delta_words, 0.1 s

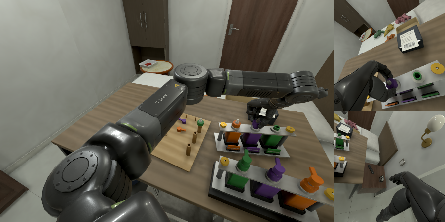R 483 207 -149, 0 100 0, 81 0 59, 96, tips 15 -12 123, 21 106 124, 4 106 125, -13 107 122, -28 104 102. L 364 409 425, -3 99 -12, 6 -12 -99, 26, tips 15 -25 125, 23 -66 125, 7 -66 125, -10 -43 56, -22 -42 51. Base. Head 54 37. Camera 1397, -2 62 78, 100 3 0

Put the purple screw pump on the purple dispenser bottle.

R right 0 tipaway 0t500500500 L down 2 near 3 tipaway 0 close 15t501491498i499503499m500505498r500500500l500500500 B500500500
